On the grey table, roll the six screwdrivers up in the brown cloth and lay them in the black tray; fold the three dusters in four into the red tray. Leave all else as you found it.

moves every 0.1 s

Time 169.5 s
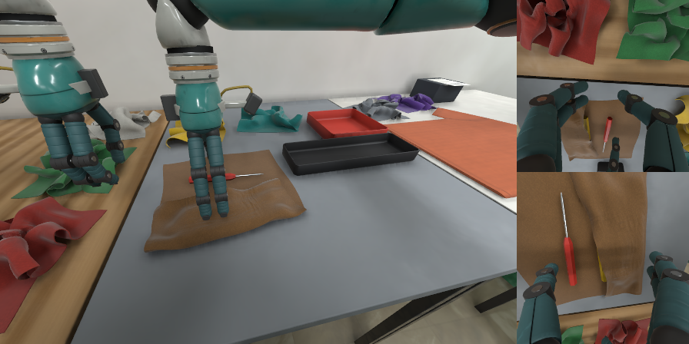C538 R485547310502599488522488403126t500425646i512574647m488574647e556488299 L446540310500600500480500598042t500530645i512471647m488471647e396462257 E488538

hold
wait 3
R500503500
R500507500
R500509500
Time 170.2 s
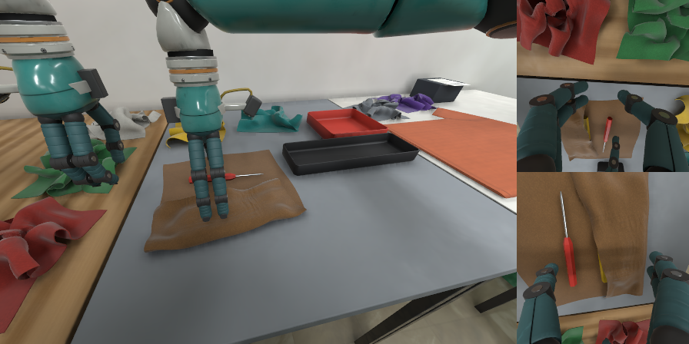C538 R484548310502599488522488403126t500425646i512574647m488574647e556488298 L446540310500600500480500598042t500530645i512471647m488471647e396462257 E488538

R500508500
R501508500
R501508499
R501505497
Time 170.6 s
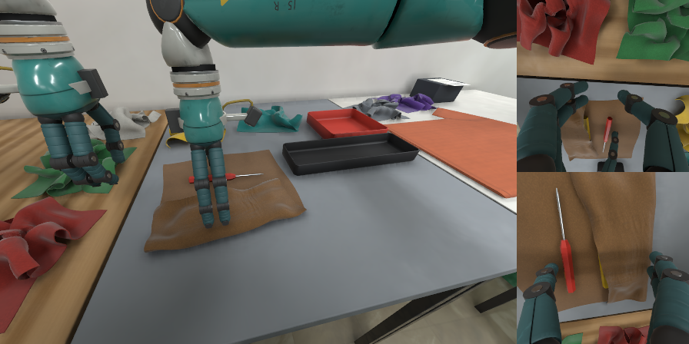C538 R485552310502599488522488403126t500425646i512574647m488574647e556490298 L446540310500600500480500598042t500530645i512471647m488471647e396462257 E488538

R501501494
R501500493
R501500492
R502500492
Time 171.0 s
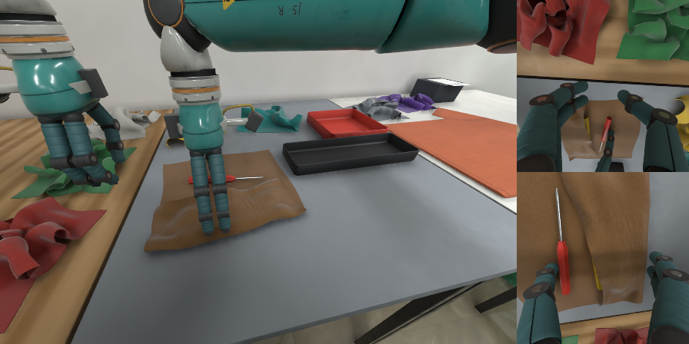C538 R485552307502599488522488403126t500425646i512574647m488574647e557491298 L446540310500600500480500598042t500530645i512471647m488471647e396462257 E488538

R502500492
R502502493502500500500
R501504493505499501500
R501505494507498501500
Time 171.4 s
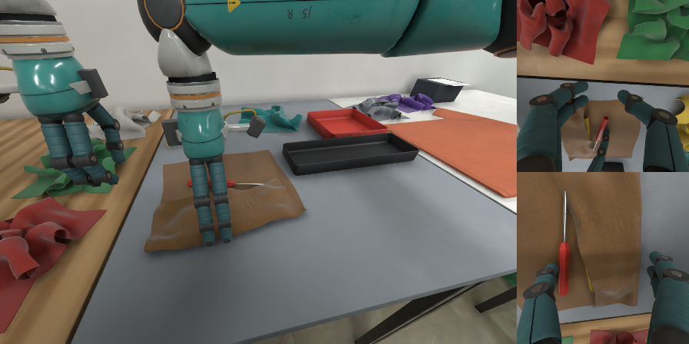C538 R486553304502600492523492403126t500425646i512574647m488574647e559491298 L446540310500600500480500598042t500530645i512471647m488471647e396462257 E488538

R501506495508497502500
R501504497506498502500
R500501499
hold
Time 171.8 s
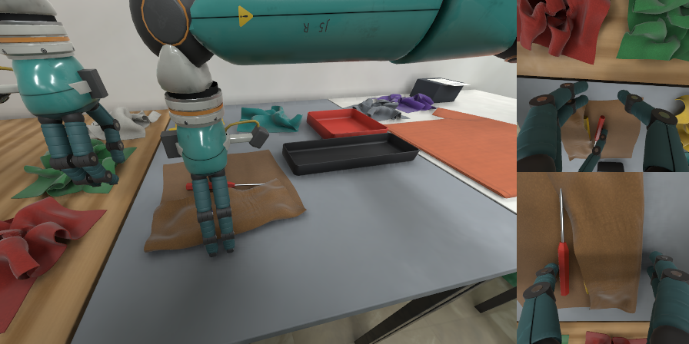C538 R486555303500600500526500403126t500425646i512574647m488574647e561492298 L446540310500600500480500598042t500530645i512471647m488471647e396462257 E488538

hold
R496500501
R491500502
R489500501
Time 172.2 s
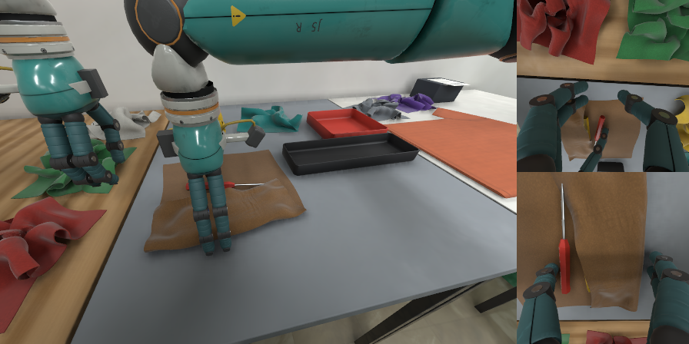C538 R485555303500600500525500403126t500425646i512574647m488574647e559492297 L446540310500600500480500598042t500530645i512471647m488471647e396462257 E488538

R489500501
R489500500
R489500499
R490500498
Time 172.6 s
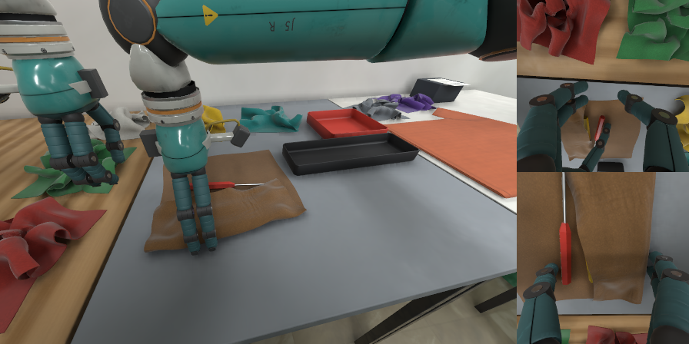C538 R479555303500600500525500403126t500425646i512574647m488574647e554492297 L446540310500600500480500598042t500530645i512471647m488471647e396462257 E488538

R490500498
R494500499
R498500500
hold
hold
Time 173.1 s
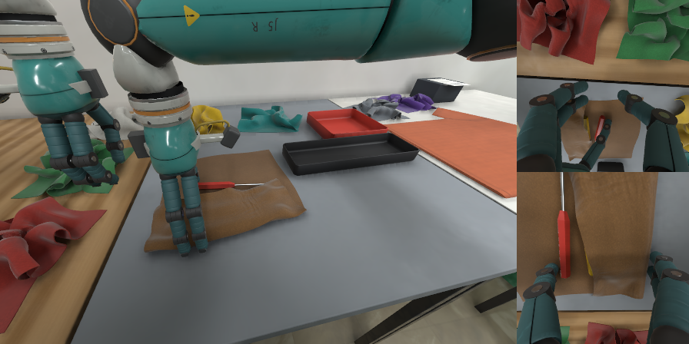C538 R477555303500600500525500403126t500425646i512574647m488574647e551492296 L446540310500600500480500598042t500530645i512471647m488471647e396462257 E488538

R500500499t500504500i500496500m500496500
R500500498t500512500i500488500m500488500
R500500498m500489500
R501500498t500509499i500491499m500491499
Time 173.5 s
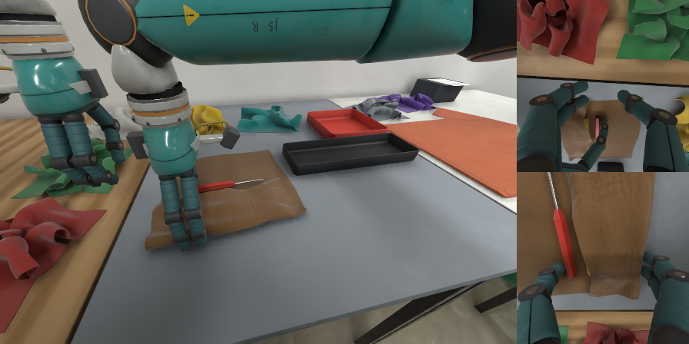C538 R477555302500600500526500403109t500436646i512563647m488562647e552492296 L446540310500600500480500598042t500530645i512471647m488471647e396462257 E488538

R501500498t500500501i500499500m500499500
R501500498t500508502i500493502m500493502
R500500498t500500499i500498500m500498500
R500500498t500501498
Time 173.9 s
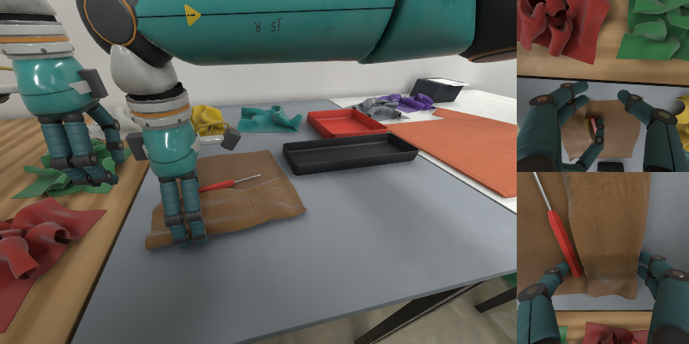C538 R477555301500600500525500403101t500440646i512558647m488558648e552492296 L446540310500600500480500598042t500530645i512471647m488471647e396462257 E488538

R500500497t500500499i500499499m500500499
R501500497t500513501i500490501m500491501
R501500498t500501500i500501500m500501500
R500500498
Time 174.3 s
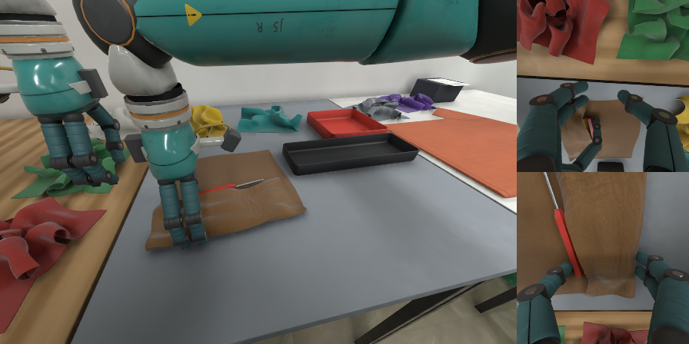C538 R477555300500600500526500403091t500446646i512554648m488554648e552492296 L446540310500600500480500598042t500530645i512471647m488471647e396462257 E488538

R500500498t500494499m500505499
R500500498
hold
hold
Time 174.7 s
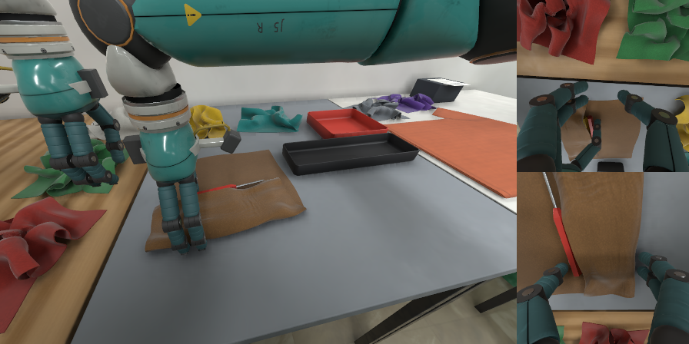C538 R477555299500600500526500403102t500440646i512559647m488559647e552492296 L446540310500600500480500598042t500530645i512471647m488471647e396462257 E488538

R504501501t500502500i500498500m500498500
R507501501500499499500t500506500m500497500
R508500502t500502500m500498500
R508500502500499500500t500505500i500498500m500497500
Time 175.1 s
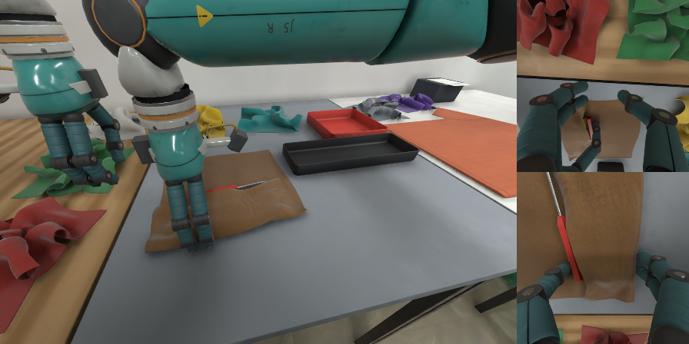C538 R480555300501600500526500404096t500443646i512557647m488557647e554492297 L446540310500600500480500598042t500530645i512471647m488471647e396462257 E488538

R508500502t500509501i500493501m500493501
R508500501t500513501i500491501m500491501
R508500501t500496500i500501500m500502500
R507500501t500490499
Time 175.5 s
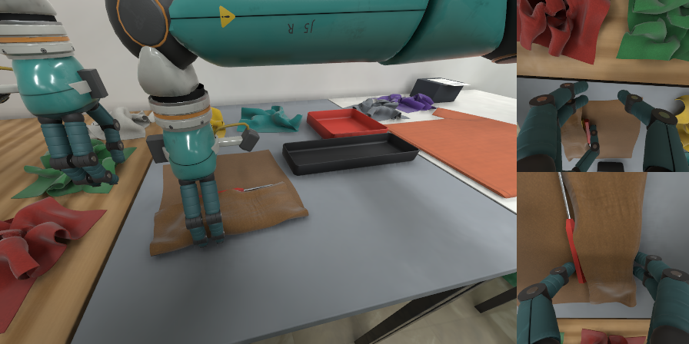C538 R483555301500600500527500404088t500448646i512553648m488553647e558492297 L446540310500600500480500598042t500530645i512471647m488471647e396462257 E488538

R504500501t500489499i500505499m500506499
Rt500496499m500502499
Rt500501500
Rt500501500
Rt500507500i500496500m500495500
R500500499t500513500i500488500m500487500
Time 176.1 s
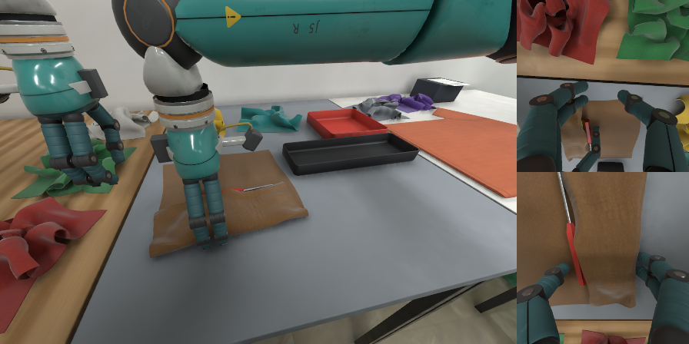C538 R484555301500600500527500404095t500443645i512556647m488555646e559492297 L446540310500600500480500598042t500530645i512471647m488471647e396462257 E488538

R501500498t500511500m500487500
R501500498t500507500i500488500m500487500
R501500498t500494500i500488500m500487500
Rt500497500i500499500m500498500
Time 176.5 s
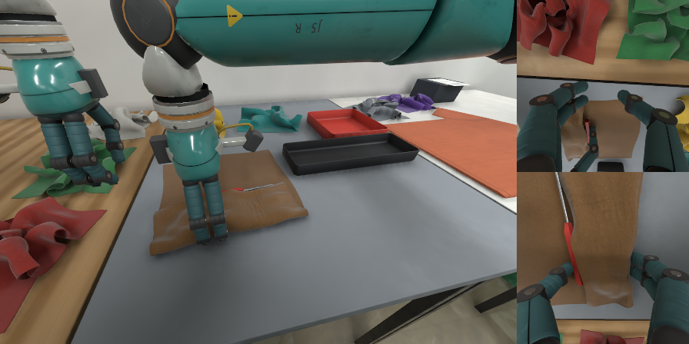C538 R484555300500600500527500404080t500447646i512545647m488545646e559492297 L446540310500600500480500598042t500530645i512471647m488471647e396462257 E488538

R501500498t500506500i500496500m500495500
Rt500517500i500492499m500491500
R500500498t500523499i500486499m500485499
R500500498t500523498i500485498m500484498
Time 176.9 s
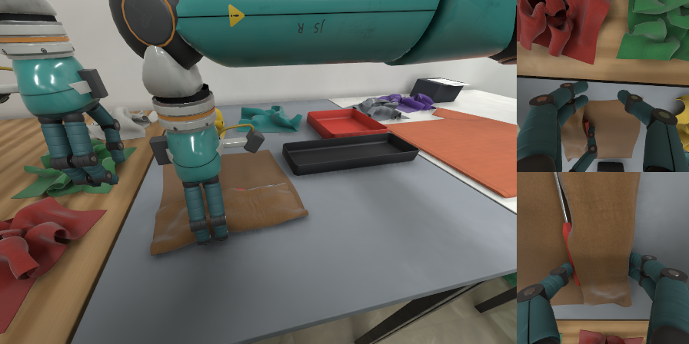C538 R485555299500600500527500404071t500453646i512541647m488541647e559492297 L446540310500600500480500598042t500530645i512471647m488471647e396462257 E488538

R500500498t500520498i500485498m500484498
R501501498t500499501i500503501m500503501
R501501498m500507502
R501500498t500493501i500508501m500508501
